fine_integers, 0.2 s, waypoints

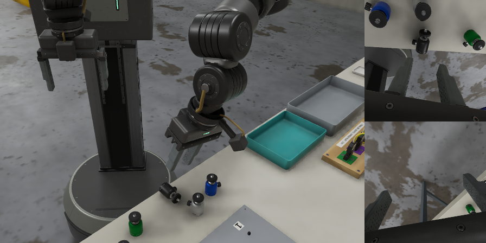R 457 12 218, 0 0 -100, 0 100 0, 110. L 612 238 115, -8 -32 -94, 59 -78 21, 38. Camera 1117 202 576, -81 6 -58, 6 100 2
45721,1223,21780,-5,-31415,23,11000,61182,23750,11497,27131,8667,-2598,3750

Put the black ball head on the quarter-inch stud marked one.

45687,1221,21810,-1,-31415,7,11000,62104,23240,8448,27266,9005,-4148,3750
